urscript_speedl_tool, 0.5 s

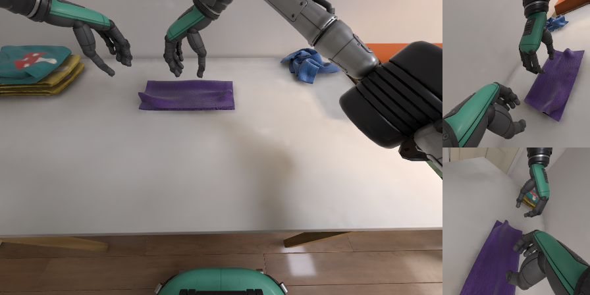R -86 215 405, 0 100 0, -98 1 18, 44, tips 15 17 124, 21 76 125, 4 77 125, -13 77 122, -27 79 109. L -255 192 393, 5 100 6, -52 8 -85, 32, tips 15 -23 125, 21 -70 125, 4 -71 125, -12 -71 122, -28 -72 109. Base. Head 0 32. Camera 1086, 0 81 59, 100 0 0

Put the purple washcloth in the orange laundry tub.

speedl(in_tool([0.011, 0.020, 0.075, -0.02, 0.01, -0.32]), a=5) # right
rq_move(137) # right
set_thumb([0.000, 0.000, 0.000]) # right
set_index([0.000, 0.000, 0.000]) # right
set_middle([0.000, 0.000, 0.000]) # right
set_ring([0.000, 0.000, 0.000]) # right
set_little([0.000, 0.000, 0.000]) # right
speedl(in_tool([0.000, 0.000, 0.000, 0.00, 0.00, 0.00]), a=5) # left
rq_move(170) # left
set_thumb([0.000, 0.000, 0.000]) # left
set_index([0.000, 0.000, 0.000]) # left
set_middle([0.000, 0.000, 0.000]) # left
set_ring([0.000, 0.000, 0.000]) # left
set_little([0.000, 0.000, 0.000]) # left
set_base([0.000, 0.000, 0.000])
set_head([0.00, 0.00])
